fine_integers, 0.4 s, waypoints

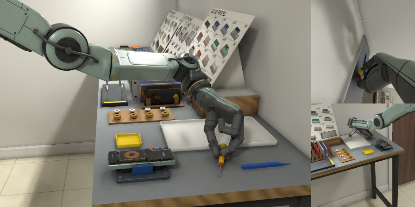R 721 -263 27, -49 -51 -70, 72 -69 0, 2, tips 22 43 149, 32 69 151, 7 60 148, -14 49 75. Base. Camera 201 -787 425, 49 80 -35, 85 -52 0
72071,-26291,2710,24345,10402,-10209,240,2248,4315,14862,3224,6912,15122,726,6020,14777,-1363,4918,7461,0,0,0

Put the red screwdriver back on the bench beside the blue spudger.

72173,-26312,2481,24403,10440,-10107,479,2238,4305,14845,3261,6937,15115,709,6348,14863,-1364,4911,7383,4,0,-6
